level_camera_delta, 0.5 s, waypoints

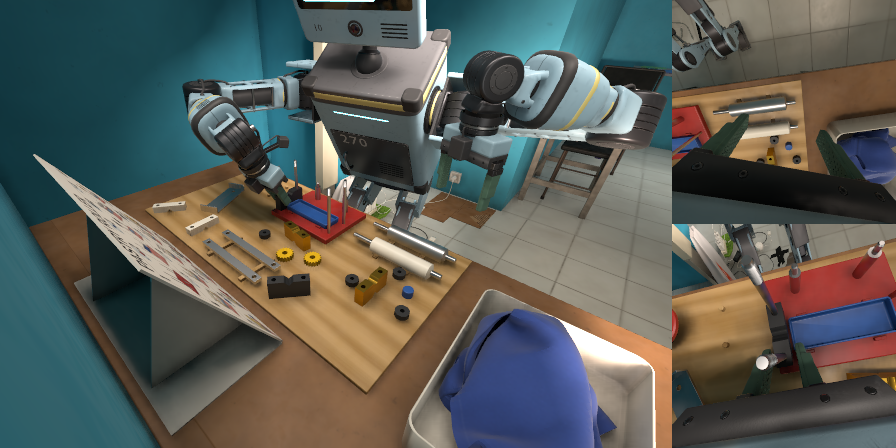R -138 410 737, 32 87 38, 76 0 -65, 32. L 251 288 552, 0 100 0, 47 0 -88, 94. Base. Camera 470, 1 55 83, 100 -2 0

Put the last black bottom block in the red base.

R500476500499500501500 L476506493497490501500 B500500500
